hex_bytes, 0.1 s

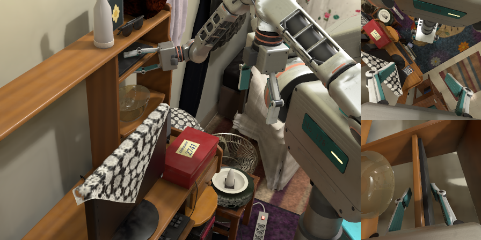R -149 873 1560, -97 17 -15, -17 -99 -3, 61. L 223 629 940, 0 100 0, 32 0 -95, 144. Camera 1307, 3 59 81, 100 -5 0

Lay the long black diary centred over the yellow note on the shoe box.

80C7FE804800800800938800800800800800800000
